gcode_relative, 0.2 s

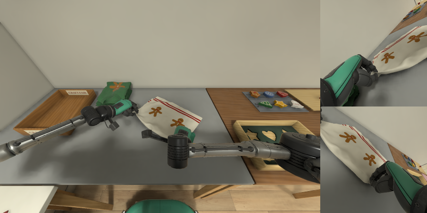R 378 -78 35, 8 -3 -100, 91 -41 8, 0, tips 16 47 121, 20 54 125, 4 55 124, -13 51 122, -28 52 109. L 551 143 36, 33 -28 -90, -72 54 -44, 0, tips 17 -44 122, 22 -58 126, 4 -55 124, -13 -51 122, -28 -54 110. Base. Head 0 36. Camera 150 0 481, 71 0 -70, 0 -100 0

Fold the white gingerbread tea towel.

T1 G91 G1 X-0.5 Y0.1 Z-0.3
T2 G91 G1 X-0.6 Y1.0 Z-0.6 A0.0 B0.0 C0.0 S0.2
